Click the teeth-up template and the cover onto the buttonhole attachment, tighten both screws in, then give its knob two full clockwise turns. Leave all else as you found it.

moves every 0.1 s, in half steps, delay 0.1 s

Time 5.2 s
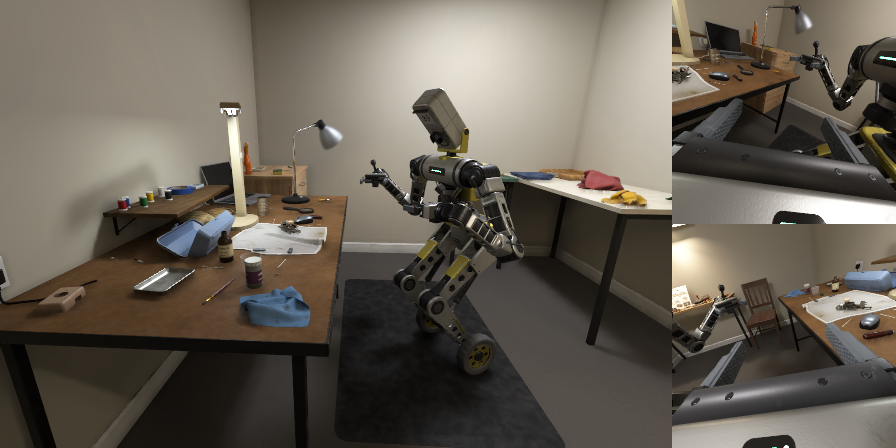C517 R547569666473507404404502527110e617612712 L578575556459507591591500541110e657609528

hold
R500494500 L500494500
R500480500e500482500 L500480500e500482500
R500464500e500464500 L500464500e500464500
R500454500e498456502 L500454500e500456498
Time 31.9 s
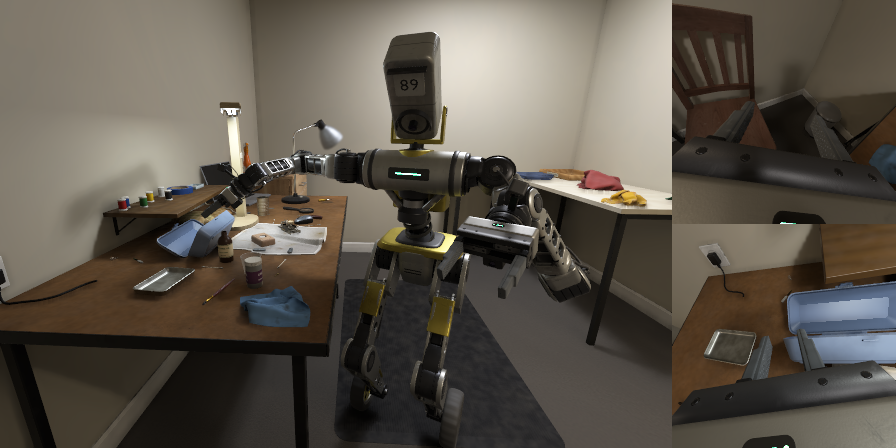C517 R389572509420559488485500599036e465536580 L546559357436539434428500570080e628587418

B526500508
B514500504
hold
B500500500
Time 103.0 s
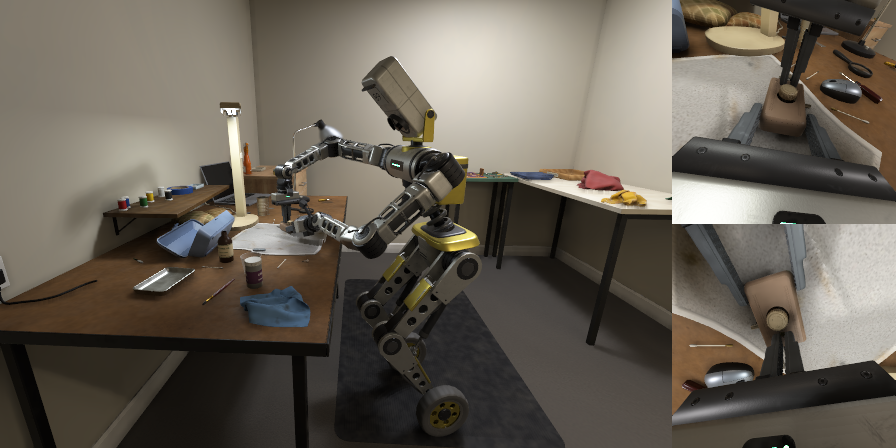C517 R446601593502600498415501448005e496522639 L455604581442534574579500561060e524584479

R506500502502580498500
R504500500502550498500
R502502500500510500510
R496502498502454504507
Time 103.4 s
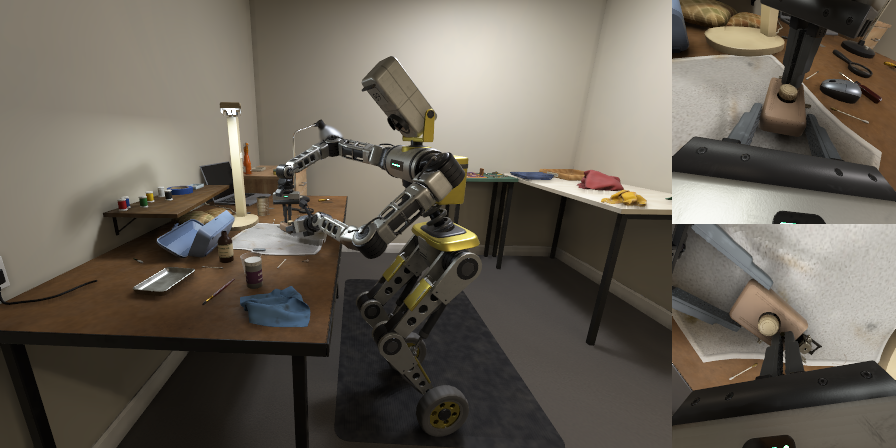C517 R447601593502600498400502499005e496522640 L455604581442534574579500561060e524583479

R492502498502406506500e498500496
R492502496502384504500e496502494
R494500496500382502500e496506496
R494500496500382500500
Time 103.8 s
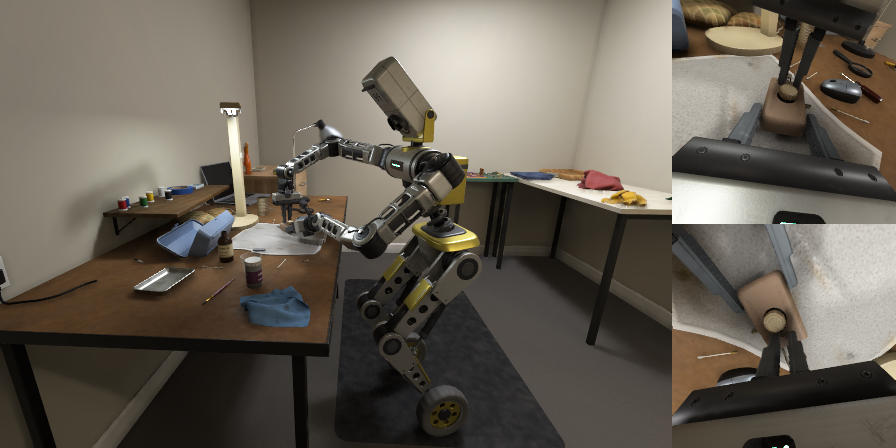C517 R446602592500600500416499445012e496522639 L455604581442534574579500561060e524584479

R496500494500390500500
R498500496500430500500
R500500500500482500488
R502502502500546500500
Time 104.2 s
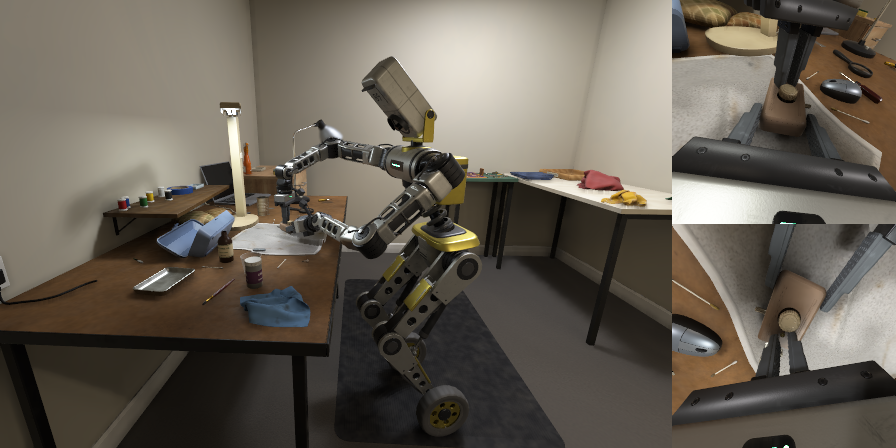C517 R445602591500600499475499403012e495524639 L455604581442534574579500561060e524584479

R504502506500594500500e502492502
R504500506500614500500
R506500504500618500500
R508502504500620500500e504488502
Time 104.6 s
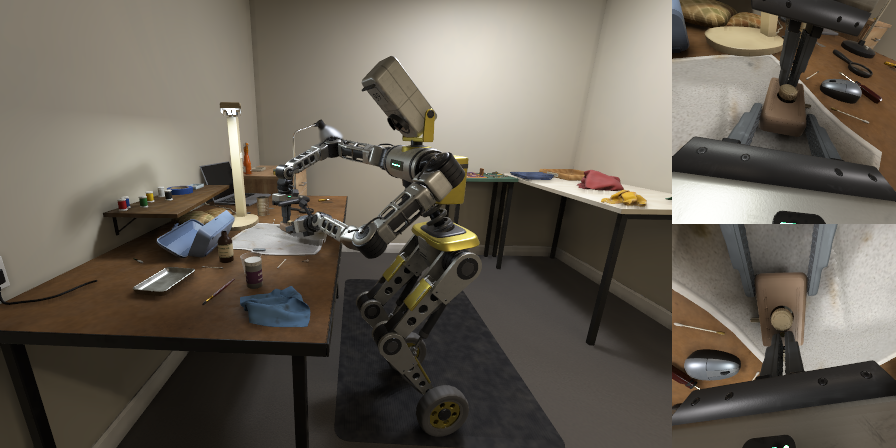C517 R446602592500600500427500431005e496523639 L455604581442534574579500561060e524583479

R508500502498612500500e502488500
R504500500500570500500
R500502500500516498510
R496500498500454500507
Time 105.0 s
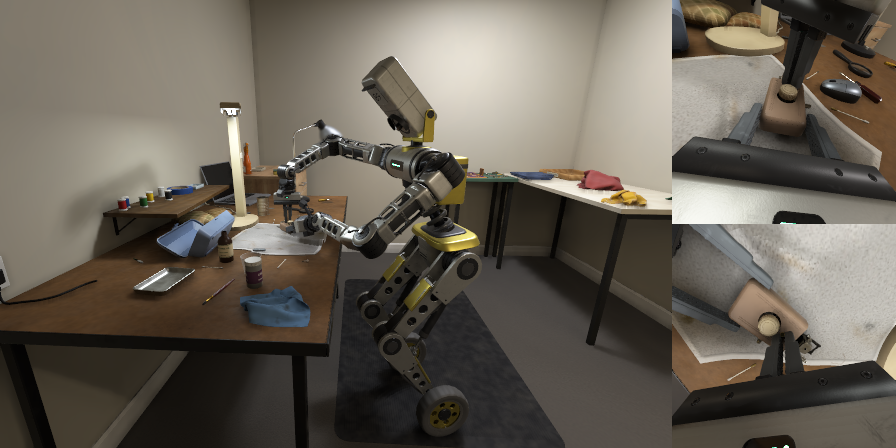C517 R447602593499600500400499499005e496521639 L455604581442534574579500561060e524584479

R494500498500406500500
R494500498500386500500
R492500496500382500500e496502494
R494500494500380502500
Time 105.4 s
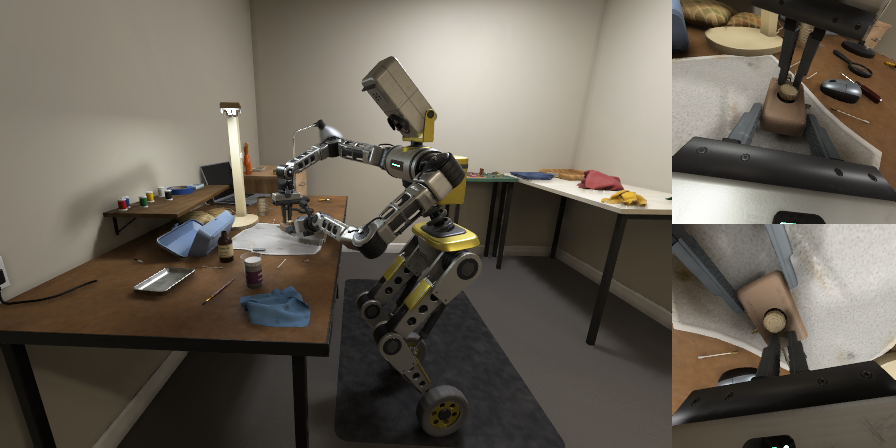C517 R446602592500600500416500445012e496523639 L455604581442534574579500561060e524584479

R496500492500388502500
R498502498500430500500
R498500500500484500488
R502500502500546500500
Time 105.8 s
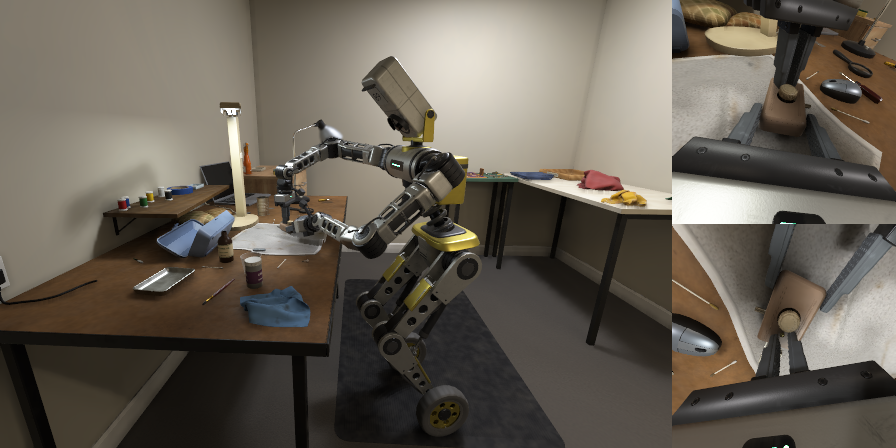C517 R445602591500600499475499403012e495524639 L455604581442534574579500561060e524584479

R504500506500594500500
R506500506500616498500e502488500
R506500504500618498500
R508500502500618500500
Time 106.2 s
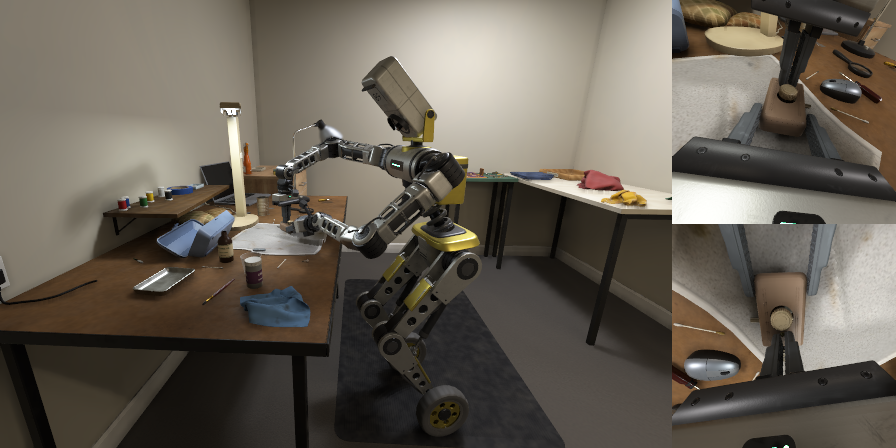C517 R446602592500600500427500432005e496523639 L455604581442534574579500561060e524583479

R508500502500612500500
R504500500498570500500
R500500500498516500510e500494498
R496500500500454500507
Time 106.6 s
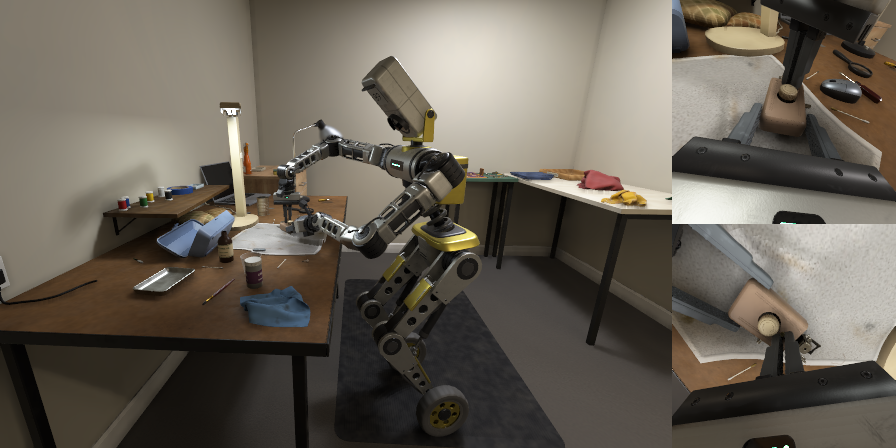C517 R447602593500600500400500499005e496522640 L455604581442534574579500561060e524584479

R494500498502414500500
R496502500500434500500
hold
R500500500
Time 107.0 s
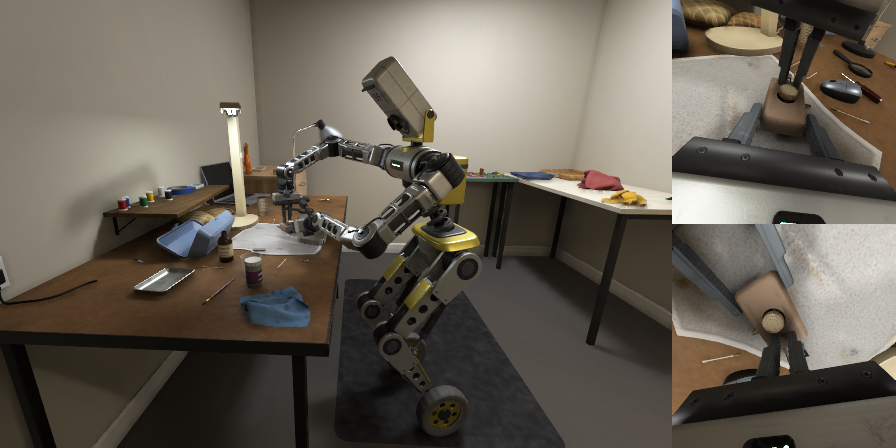C517 R446602593500600500409500458012e496522639 L455604581442534574579500561060e524584479

hold
hold
hold
R498500498500450500500
R494500496502400500500e494504492
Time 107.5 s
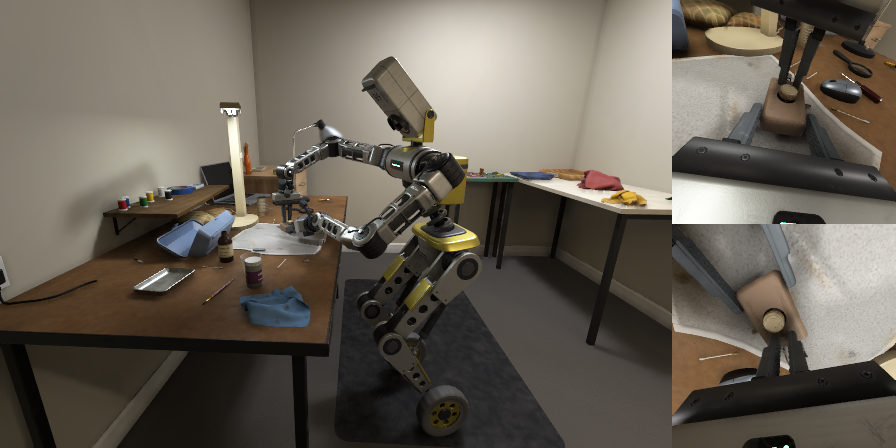C517 R446602593500600499412500453012e496522639 L455604581442534574579500561060e524584479

R494502494502384500500
R496500494500390500500
R498502496500430498500
R500502500500484500488
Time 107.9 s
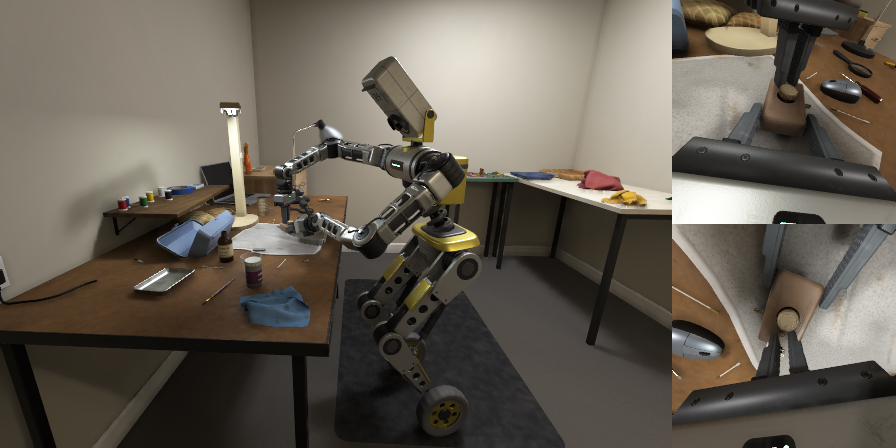C517 R445602591500600500472500404012e495524638 L455604581442534574579500561060e524584479

R502500502500546500500e502490500
R504500506500594500500
R506500506500614500500
R508500506500618500500
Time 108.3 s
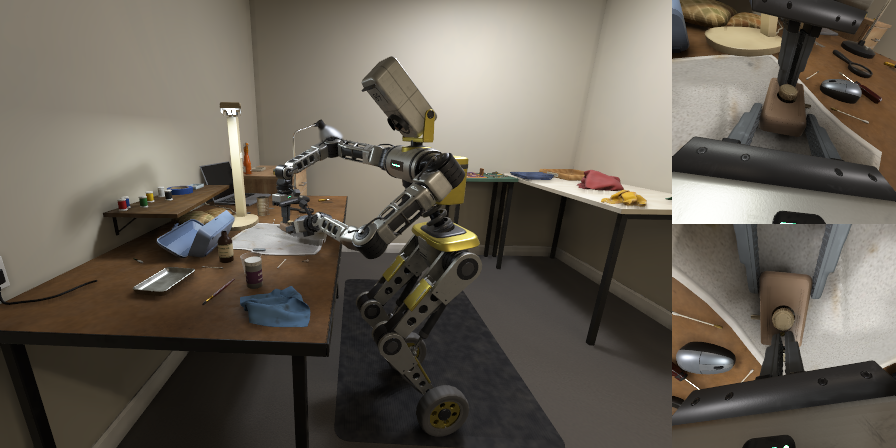C517 R446602592500600500435500424005e495523638 L455604581442534574579500561060e524584479

R508500504500620500500e502488500
R508500502500612498500
R504500500500570498500
R502500498500516500510
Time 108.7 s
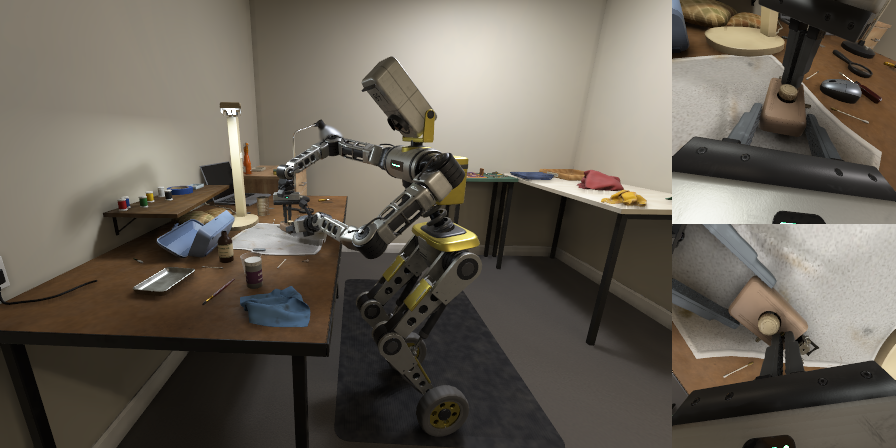C517 R447602593501600500400501496005e496521639 L455604581442534574579500561060e524584479

R496500498500454500507
R492500498500406500500
R492502498500384500500
R494500496500382500500e496506496
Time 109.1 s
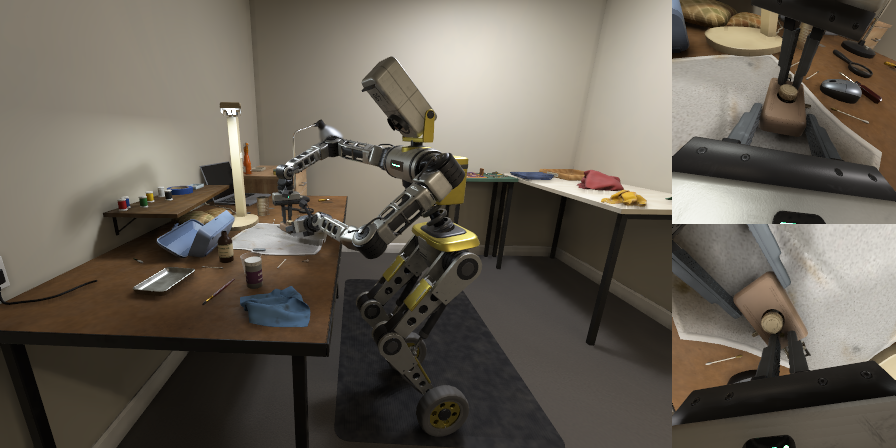C517 R446602592500600500411500455012e496522639 L455604581442534574579500561060e524584479

R496502496500382500500
R496502494500388500500
R498500496500430500500
R500502498500484498488
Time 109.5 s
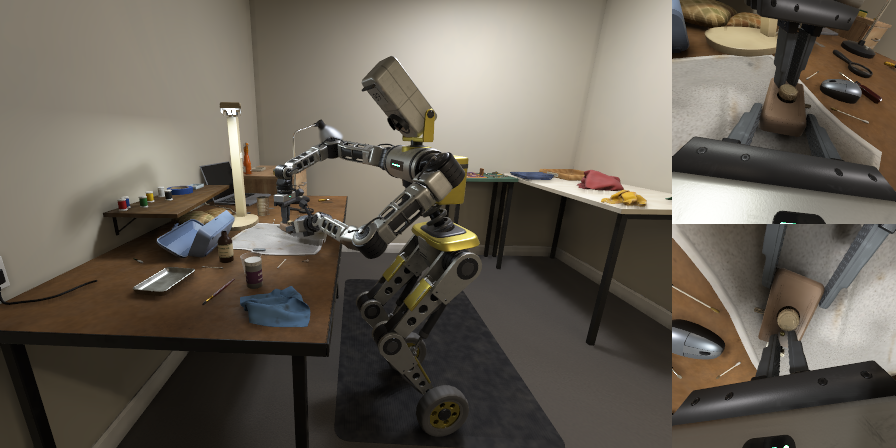C517 R445602592500600500472500404012e495524638 L455604581442534574579500561060e524584479

R502502502500546498500e500494498
R504500506500594500500
R506500506500614500500
R506502506500618500500e504486502
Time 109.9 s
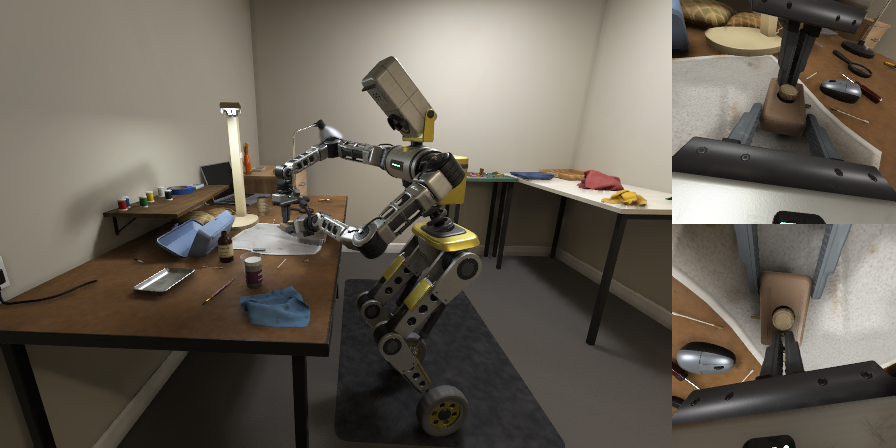C517 R446602592501600500435500424005e495523638 L455604581442534574579500561060e524584479

R508500504502620500500
R508500502502612500500
R504502500500570500500
R502500500500516500510
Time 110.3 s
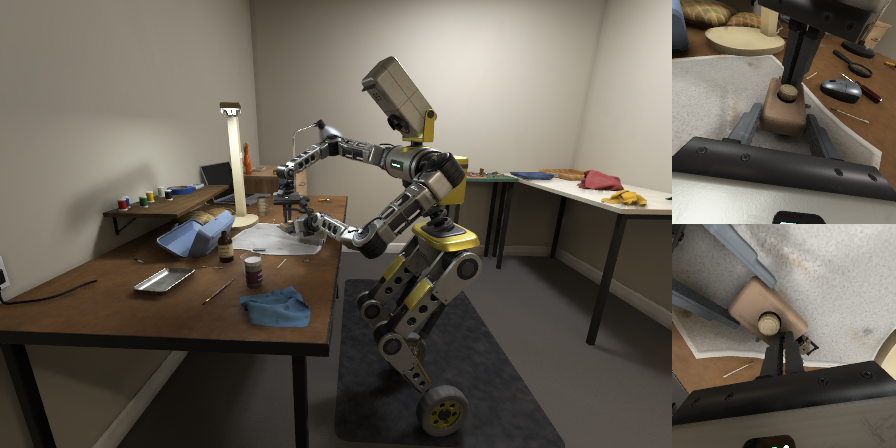C517 R447602593500600500400500496005e496521639 L455604581442534574579500561060e524584479

R496500498500454500507
R494502498498406500500
R492502498498386500500
R494500496500382500500e496502494
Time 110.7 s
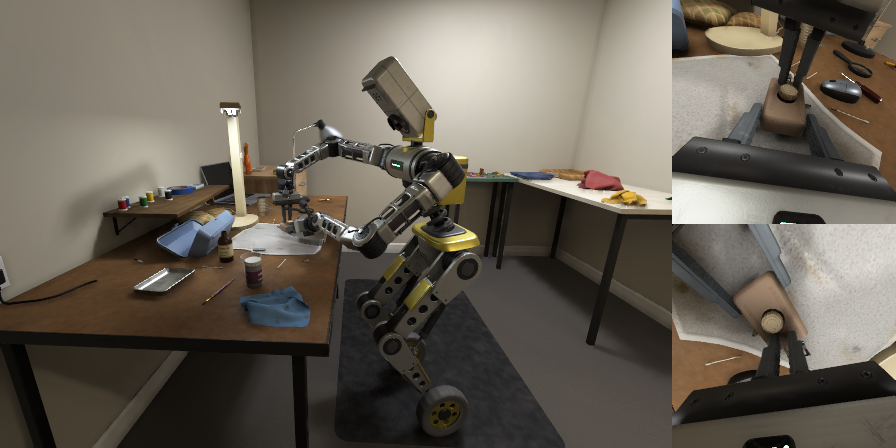C517 R446602593500600500411500455013e496522639 L455604581442534574579500561060e524584479

R496500494500380500500
R496500492500388500500
R496502496500430500500
R500500498500482500488
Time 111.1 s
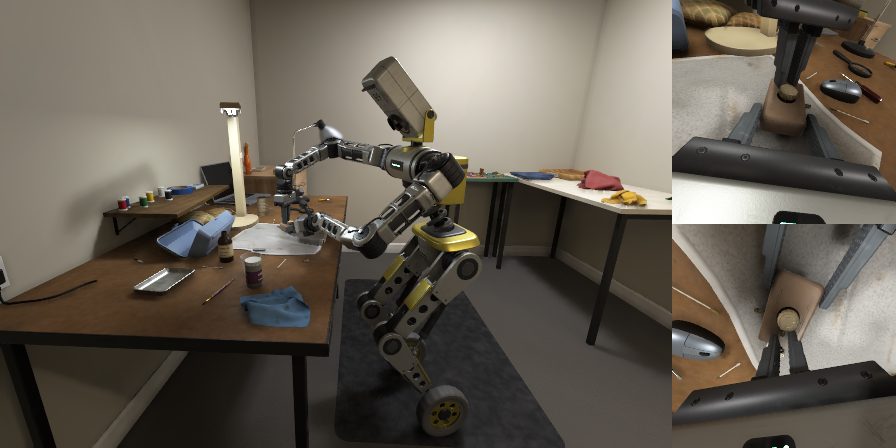C517 R445602591500600500472500404012e495524638 L455604581442534574579500561060e524584479

R502500504500546500500
R504502506500596500500
R506502506500616498500e502488500
R508500504500618498500
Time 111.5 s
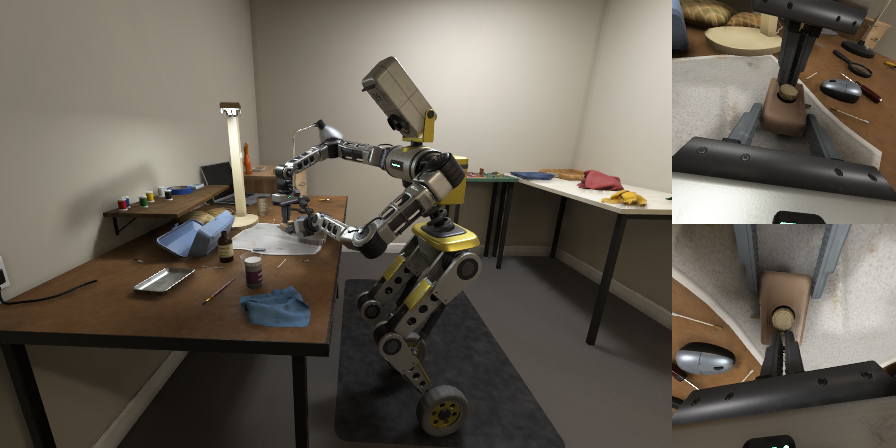C517 R446602592500600500435500424005e496524639 L455604581442534574579500561060e524584479

R508500502502618500500
R508500502502610500500
R504500500500570500500
R502502500498518500510
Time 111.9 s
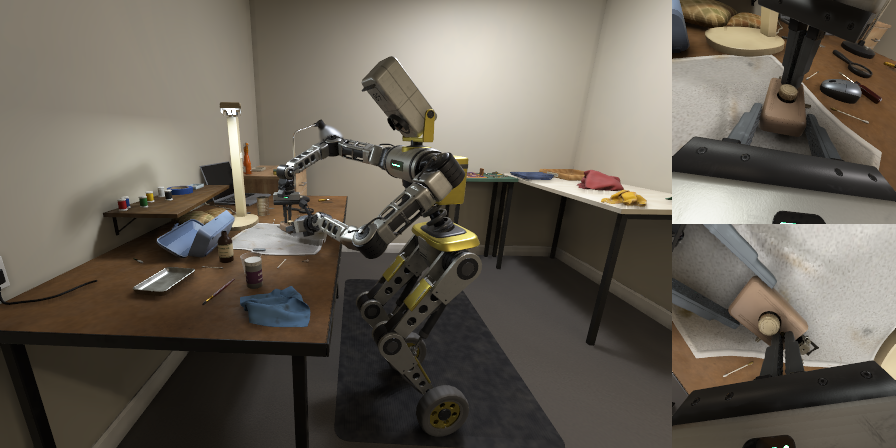C517 R447602593500600501400500496005e496522639 L455604581442534574579500561060e524584479

R496500498498454500507e498502498
R494500498500412500500
R496500498500434500500
R498500500500476500500
